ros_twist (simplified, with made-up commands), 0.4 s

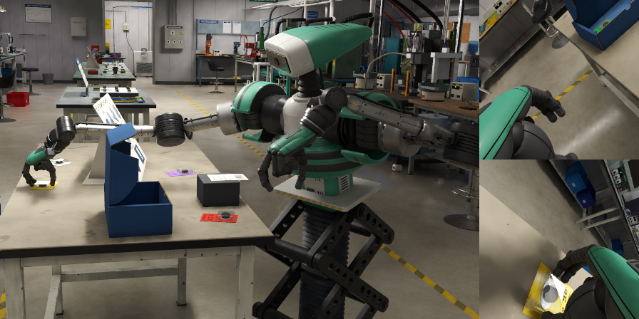R 596 -673 18, -28 -25 -93, 67 -74 0, 48, tips 15 15 124, 24 79 125, 6 78 125, -10 40 63, -21 39 57. L 453 236 172, -2 1 -100, -82 58 2, 52, tips 15 -13 124, 24 -80 125, 6 -80 126, -10 -40 66, -22 -39 59. Base. Camera 1423 1089 494, -68 -70 -20, -72 69 3

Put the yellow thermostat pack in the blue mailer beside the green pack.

right_twist: {linear: {x: 0.000, y: 0.001, z: 0.039}, angular: {x: 0.00, y: 0.00, z: 0.00}}
right_gripper: {position: 0.033}
right_thumb: {thumb_x: 0.000, thumb_y: 0.000, thumb_z: 0.000}
right_index: {index_x: 0.000, index_y: -0.003, index_z: 0.000}
right_middle: {middle_x: 0.000, middle_y: -0.004, middle_z: 0.000}
right_ring: {ring_x: 0.000, ring_y: 0.000, ring_z: -0.010}
right_little: {little_x: 0.000, little_y: 0.003, little_z: -0.007}
left_twist: {linear: {x: 0.000, y: 0.000, z: 0.000}, angular: {x: 0.00, y: 0.00, z: 0.00}}
left_gripper: {position: 0.052}
left_thumb: {thumb_x: 0.000, thumb_y: 0.000, thumb_z: 0.000}
left_index: {index_x: 0.000, index_y: 0.000, index_z: 0.000}
left_middle: {middle_x: 0.000, middle_y: 0.000, middle_z: 0.000}
left_ring: {ring_x: 0.000, ring_y: 0.000, ring_z: 0.000}
left_little: {little_x: 0.000, little_y: 0.000, little_z: 0.000}
cmd_vel: {linear: {x: 0.000, y: 0.000}, angular: {z: 0.000}}
